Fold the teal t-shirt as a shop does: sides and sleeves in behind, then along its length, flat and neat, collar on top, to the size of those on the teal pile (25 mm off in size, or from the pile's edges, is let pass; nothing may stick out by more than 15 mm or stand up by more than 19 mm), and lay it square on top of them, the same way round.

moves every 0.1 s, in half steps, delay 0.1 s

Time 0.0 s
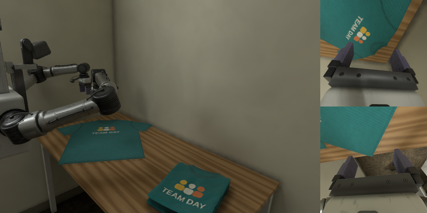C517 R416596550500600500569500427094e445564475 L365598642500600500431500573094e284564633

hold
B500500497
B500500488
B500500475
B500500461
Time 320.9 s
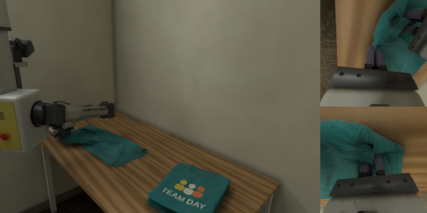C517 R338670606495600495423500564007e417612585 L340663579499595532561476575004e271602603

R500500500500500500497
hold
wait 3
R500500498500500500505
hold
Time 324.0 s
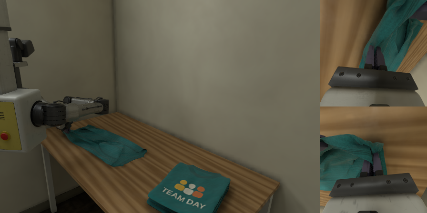C517 R333657622489594469423511563005e406607591 L346655595499589546548460578004e272596603

R509506518494500500500 L515504519504500496500
R509508518494502500500 L515506517
R509510516 L515510517502502498500
R509512516496502498500 L515512517502502498500
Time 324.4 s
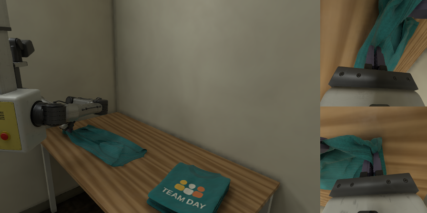C517 R334658626488593466424514563005e404608592 L349656599500588548547458577004e273597603

R507512514 L513514517502500498500
R505512514 L513514515
R505512514 L513516515
R505512514 L513518513
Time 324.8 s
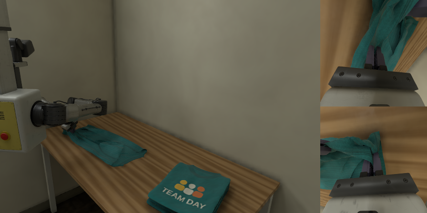C517 R336661629489593464424515563005e403609592 L352659603501587549547456577004e275599602

R505512512 L511518511
R503510510 L510516509
R502508508 L508514506
R502506508 L508512504
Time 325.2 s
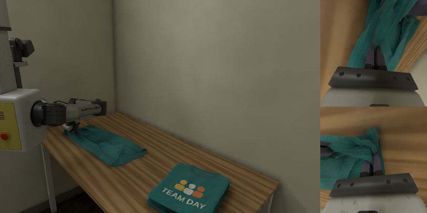C517 R337663630489593464424515563005e402610592 L353662606501587549547456577004e276600602

R502504506 L506508502
L504506500
hold
R498500502500500500500
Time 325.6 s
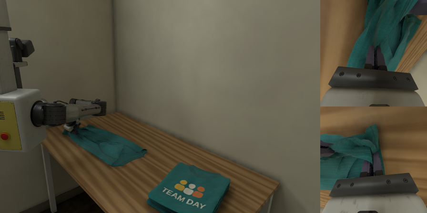C517 R337663631489593464423515563005e402611592 L354663606501587549547456577004e277601602

hold
hold
R500504500 L504504496
R500508498 L504508496
R500510496e502498500 L506512498
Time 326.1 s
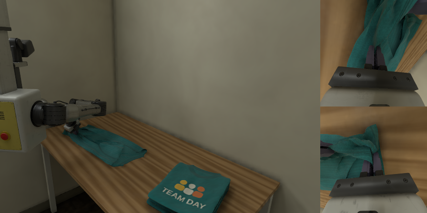C517 R337664631489593464423515563005e402611592 L354664606501587549547456577004e277602602

R498510496500502500517 L506512498498502498518
R498510496 L504512498
R500510496 L504510498500500500500
R500508498
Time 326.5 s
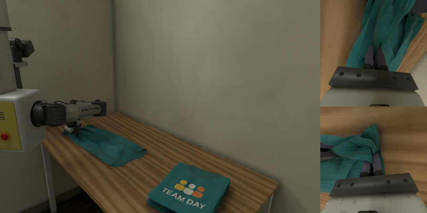C517 R337666630489593464424515563007e402611592 L355666606501587549547456577016e278603601

hold
hold
hold
hold
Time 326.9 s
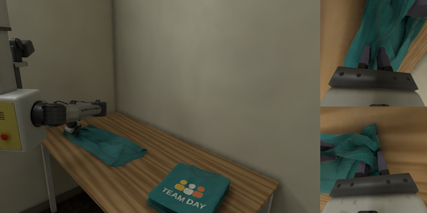C517 R337667630489593464424515563022e402612592 L355666606501587549547456577022e278603601

R500498500
R502494500502500500500 L498496498498500500500
R504484504 L498486498
R510470507504498500500 L496472498496502500500e494478504
R515458511506498502500 L496460498496502500500e488472505
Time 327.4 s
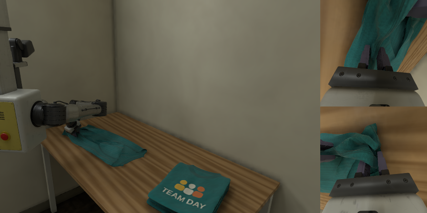C517 R337665630489593465424514563022e403610592 L355664606501588548547457577022e277601602

R521452511506500502500 L494456498494502500500e488468505
R526454509506502502500 L494456498494502500500e484476505
R534458506506508498500 L492460498492506502500e482476505
R542466502506514496518 L490466499492510504518
